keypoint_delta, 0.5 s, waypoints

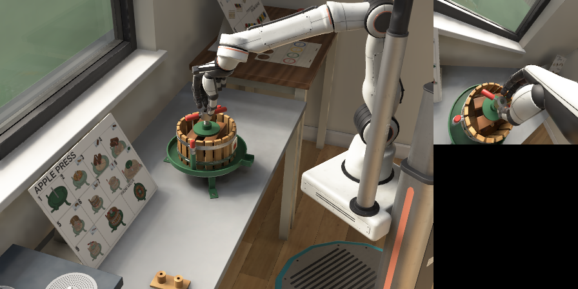R -34 892 1553, -2 100 0, -43 -1 91, 34, tips 21 41 176, 34 97 178, 9 96 177, -14 61 79, -33 60 72. Base. Camera 1148, 0 56 83, 100 0 0

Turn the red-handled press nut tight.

R500494500502500496498500504t500496501i500500501m500501501r500496512l503495508 B501500500
